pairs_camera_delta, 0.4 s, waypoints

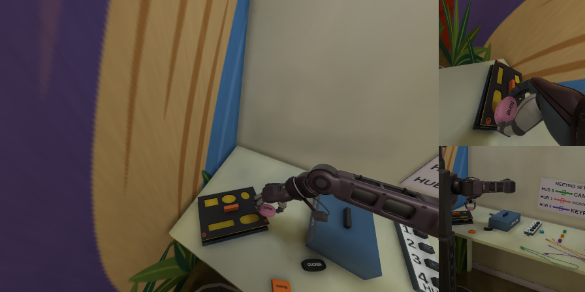R 162 209 485, 0 76 65, -97 -15 18, 50, tips 12 8 104, 20 71 106, 5 71 105, -9 36 47, -18 35 43. Base. Camera 1391, 0 -76 -65

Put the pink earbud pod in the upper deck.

position x=-102 y=-38 z=+63 rotation rx=+0.1 ry=-16.0 rz=-13.4 grip=-15 thumb thumb_x=+1 thumb_y=+14 thumb_z=-1 index index_x=-1 index_y=-7 index_z=+0 middle middle_x=+0 middle_y=-7 middle_z=-1 ring ring_x=+0 ring_y=+0 ring_z=+0 little little_x=+1 little_y=+0 little_z=+0
